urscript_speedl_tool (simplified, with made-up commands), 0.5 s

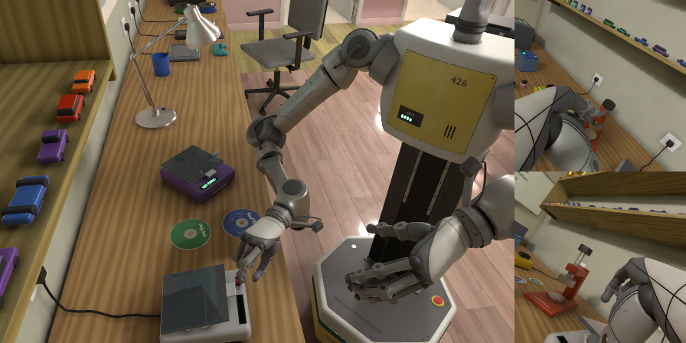R -12 722 509, -35 72 -60, -47 -68 -55, 30, tips 14 18 125, 17 82 126, 7 47 80, -11 44 71. L 177 486 397, -79 48 38, 41 -4 91, 104, tips 9 10 133, 25 -112 135, 7 -113 135, -11 -113 131. Camera 1600, 1 63 78, 100 -1 0

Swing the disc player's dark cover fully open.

right: speedl(in_tool([-0.021, -0.005, 0.070, 0.02, -0.02, 0.13]), a=5)
right: rq_move(179)
right: set_thumb([0.001, -0.012, -0.005])
right: set_index([0.000, 0.013, 0.000])
right: set_middle([0.000, 0.001, 0.006])
right: set_ring([0.000, 0.000, 0.006])
left: speedl(in_tool([0.000, 0.000, 0.000, 0.00, 0.00, 0.00]), a=5)
left: rq_move(0)
left: set_thumb([0.000, 0.000, 0.000])
left: set_index([0.000, 0.000, 0.000])
left: set_middle([0.000, 0.000, 0.000])
left: set_ring([0.000, 0.000, 0.000])
